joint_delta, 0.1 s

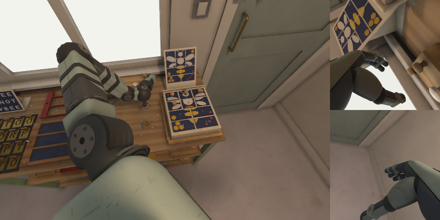R joints 153 -12 -61 124 -57 -9 -17, 428 -355 360, 0 0 -100, 100 0 0, 81, tips 13 -10 103, 18 89 104, 3 90 105, -11 90 102. L joints 117 77 2 114 -40 67 -152, 408 544 124, 9 89 -45, -99 12 2, 60, tips 13 -2 104, 20 -76 105, 5 -74 105, -9 -34 55. Torso joints 798. Base. Head 47 58. Camera 99 53 716, 36 38 -85, 73 -69 0

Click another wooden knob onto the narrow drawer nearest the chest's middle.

R498501501496501500502500 L622702583511730404468481t500489500i500511500m500511500r500500500 B500500500 E500500
